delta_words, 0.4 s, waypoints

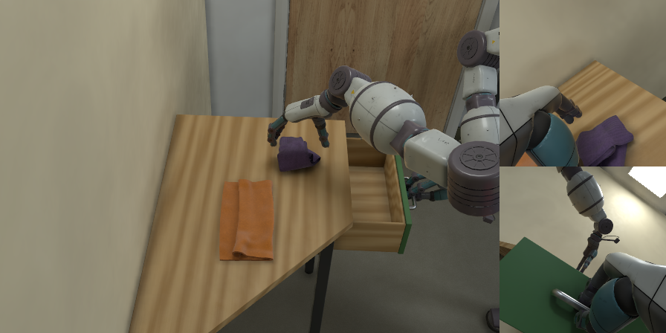R 475 1322 1210, -88 48 5, -47 -88 4, 0, tips 21 48 152, 30 63 155, 6 62 152. L 140 1145 1252, 0 100 0, 99 0 -15, 119, tips 22 14 152, 30 -130 153, 6 -130 155. Base. Camera 2010, 0 71 71, 100 0 0

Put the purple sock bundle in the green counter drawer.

R right 92 up 2 near 4 tipaway 0t505526490i499480491m500497499 L right 1 down 34 cw 1t500500500i500500500m500500500 B501500500
